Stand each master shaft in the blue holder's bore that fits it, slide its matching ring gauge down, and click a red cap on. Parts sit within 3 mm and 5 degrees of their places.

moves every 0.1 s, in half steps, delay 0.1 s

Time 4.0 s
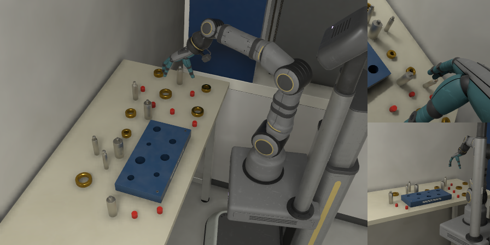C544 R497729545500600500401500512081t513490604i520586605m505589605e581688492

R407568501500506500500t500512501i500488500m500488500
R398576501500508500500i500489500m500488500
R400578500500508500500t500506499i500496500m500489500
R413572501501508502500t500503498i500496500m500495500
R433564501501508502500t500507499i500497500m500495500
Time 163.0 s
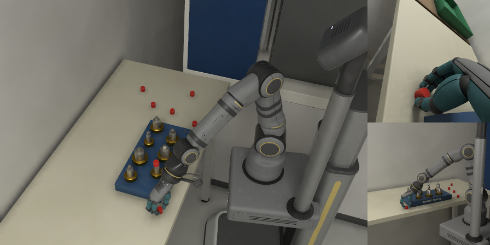C544 R485778438500600500420500440015t513524605i520551605m506552606e561689491

Rt501514496m499493497
Rt501515495i499493497m500492496
R499496503
R499478503t501515495i499493498
R497454503500502500500t501516494m500492496
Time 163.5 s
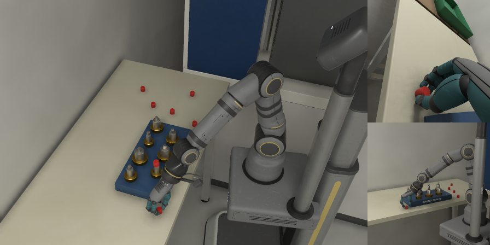C544 R485778438500600500420500440011t513527604i520552605m505551605e561689491

R491426510500508500500
R483406521500514500500t501517494i498492497m499491496
R468400536500518500500
R454406551500522500500m499490496
R438424568500524500500t501517494
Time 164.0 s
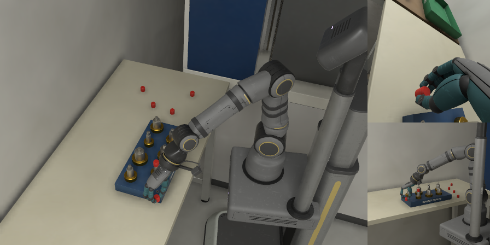C544 R483763441500600500416500446011t513528604i520552605m505551605e569688489

R429444577500522500500
R426466580500522500500t501518493i499491497
R429480577500520500500
R440490568500518500500t501519493m500490495
R450498555500514500500
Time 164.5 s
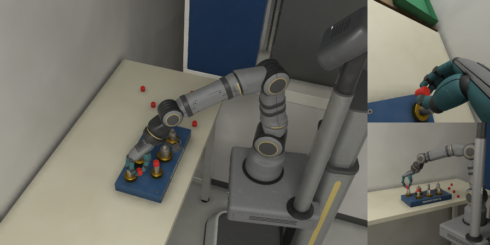C544 R468751456500600500408500461011t513528604i520552605m505551605e564688492

R465506539m499489495e473506518
R476512526501506502500t501520492i498491497e480504515
hold
hold
hold
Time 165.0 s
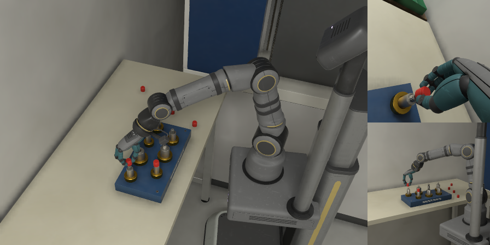C544 R461752464500600500405500467010t513528604i520552605m504551605e559690495

hold
R501502502
R502504504
R503506503
R502508504
R501510502
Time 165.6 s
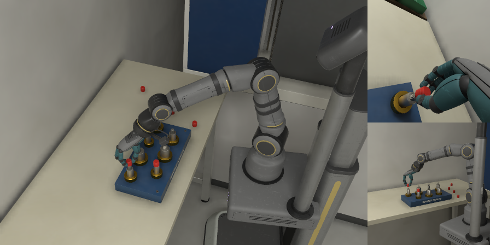C544 R461753464499600500405499468010t513528604i520552605m504551605e559690495

R499512503
R500512500
R500512500
R501512502
R499512503
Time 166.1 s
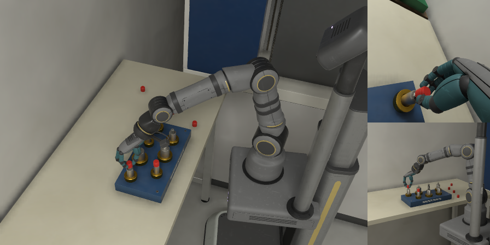C544 R461755464499600500405499467010t513528604i520552605m504551605e559690495

R499512503
R498512501t501519493i498490497
R500514500
R501514502
R501516502
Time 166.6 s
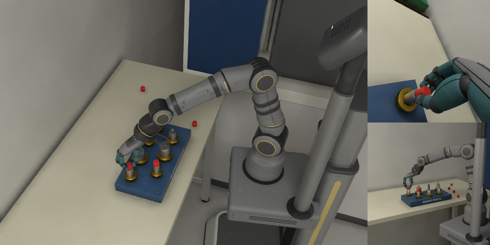C544 R461758464499600500405499468010t513528604i520551605m504551605e558690496

hold
hold
R498500501
hold
hold
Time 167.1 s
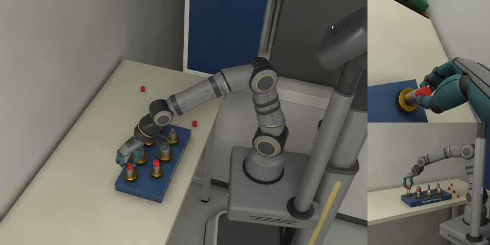C544 R461758464499600500405499468010t513528604i520551605m504551605e558690496

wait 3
R501502502t500513496i499493498m500493497
R501500502t500503499i500498499m500498499
R501494502t500499500i500501500m500501500
R502486504t500499500i500502500m500502500
R502468510t500499500i500502500m500502500
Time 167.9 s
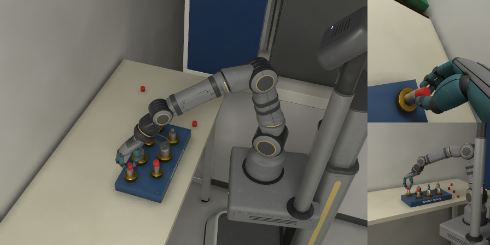C544 R461757464499600500405499468013t513526604i520552605m504551605e558690496

R508450523t500498500i500502500m500502500
R517444554499508498500t500493500i500507500m500507500
R531450585499516498500t500492500m501508500
R537466610499524498500
R542480621500526500500
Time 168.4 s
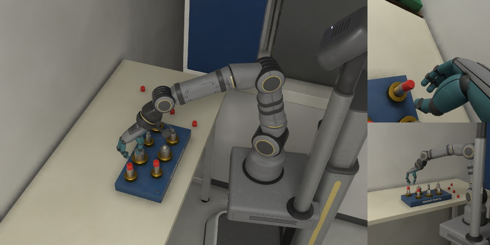C544 R464748472500600500404500471025t512521605i520559605m504558605e564688494

R544496625500528500500
R545504627502528499500
R544510625502526499500
R544514625501526497500
R544518625499526498500
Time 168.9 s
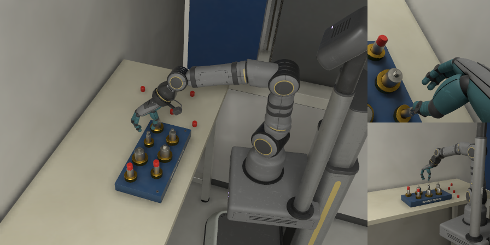C544 R473747499499600500400499491031t512517604i520561605m505561605e575687489

R544522625499528498500
R544524625500528500500
R543528623502528499500
R542534621502526499500
R541540619502526499500
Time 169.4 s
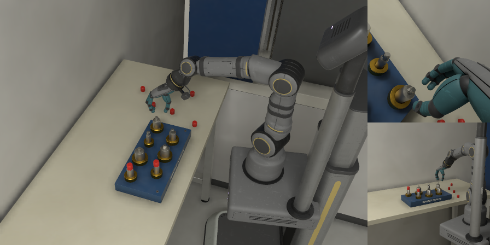C544 R483752526500600499401500512031t512517604i520561605m505561605e576687490

R537550610500526500500
R534556598502524499500
R527560576502522499500
R520558555502518499500
R512550532
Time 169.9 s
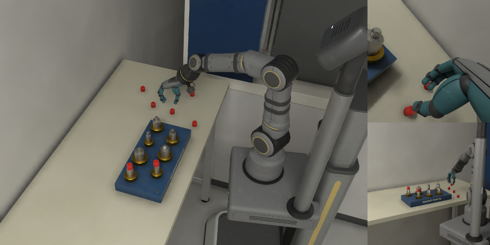C544 R491762549500600500405500530031t512517604i520561605m505561605e572687497

R505538515500506500500
R501522506
hold
R500502500
hold
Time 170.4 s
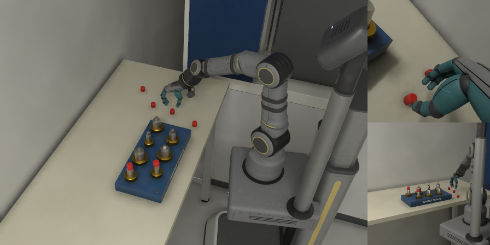C544 R492770553500600500406500535031t512517604i520561605m505561605e569688500

hold
R498518501
R499534498
R499546498
R499542498
R500528500
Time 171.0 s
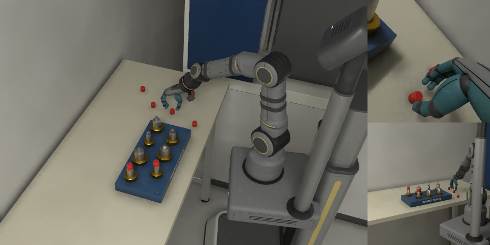C544 R492775553500600500406500535031t512517604i520561605m505561605e568688501

hold
hold
hold
Rt500504500i500497500m500497500
Rt500506500i500495500m500495500
hold
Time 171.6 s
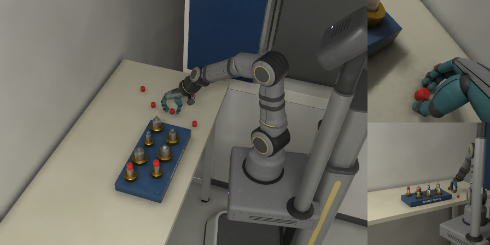C544 R492778553500600500406500535028t512519605i520559605m505560605e566689503

Rt500505500i500495500m500495500
Rt500504500i500495500m500495500
Rt500504500i500495500m500495500
Rt500504500i500495500m500495500
Rt500499500i500495500m500495500
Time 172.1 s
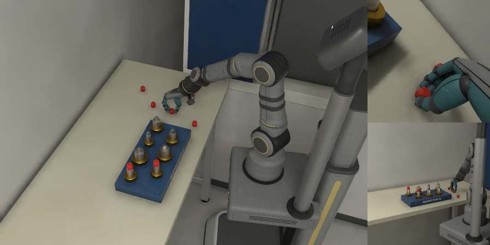C544 R492778553500600500406500535015t513525605i520552605m505553605e566689503

Rt500504499i500498499m500498499
Rt501513496i499495498m500496497
Rt502522492i498493497m500493496
Rt502523492i498491497m500491496
Rt502521492i498490496
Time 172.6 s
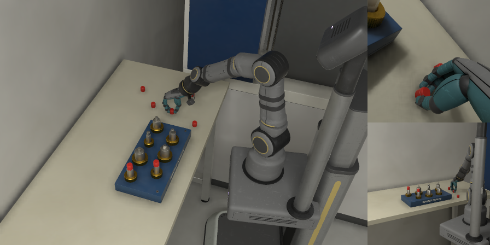C544 R492778553500600500406500535011t513527604i520551605m505551605e566689503

hold
Rm499490495
hold
hold
R499478498502500499500
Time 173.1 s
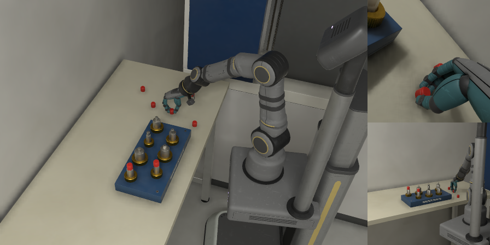C544 R492778553500600500406500535011t513528604i520551605m505551605e566689503

R497452493502498499500
R491420480500494500500
R485404465500488500500
R478400444500482500500
R471410423499480498500
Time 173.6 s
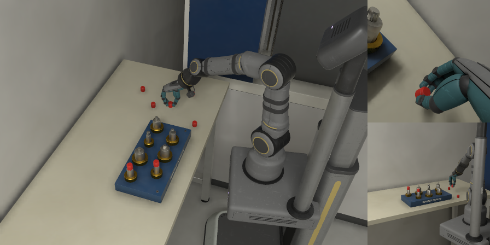C544 R491764549500600501405499531010t513528604i520551605m505551605e571688498

R465426404499480498500
R461442395500480500500
R457458388500480500500
R456470384498480501500
R455478382498480501500
